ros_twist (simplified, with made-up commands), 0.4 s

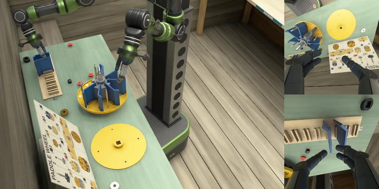R 512 -341 151, -27 -5 -96, -27 -96 13, 21, tips 0 -20 145, 12 19 146, -12 19 146. L 445 299 392, 26 -23 -94, 64 77 0, 52, tips 0 35 145, 12 -34 146, -12 -34 147. Base. Camera 978 1082 1230, -45 -54 -71, -77 64 -1

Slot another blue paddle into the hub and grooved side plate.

right_twist: {linear: {x: 0.001, y: 0.000, z: 0.000}, angular: {x: -0.01, y: 0.00, z: -0.01}}
right_gripper: {position: 0.021}
right_thumb: {thumb_x: 0.000, thumb_y: 0.000, thumb_z: 0.000}
right_index: {index_x: 0.000, index_y: 0.000, index_z: 0.000}
right_middle: {middle_x: 0.000, middle_y: 0.000, middle_z: 0.000}
left_twist: {linear: {x: 0.000, y: 0.001, z: 0.000}, angular: {x: 0.00, y: 0.00, z: 0.00}}
left_gripper: {position: 0.052}
left_thumb: {thumb_x: 0.000, thumb_y: 0.000, thumb_z: 0.000}
left_index: {index_x: 0.000, index_y: 0.000, index_z: 0.000}
left_middle: {middle_x: 0.000, middle_y: 0.000, middle_z: 0.000}
cmd_vel: {linear: {x: 0.000, y: 0.000}, angular: {z: 0.000}}
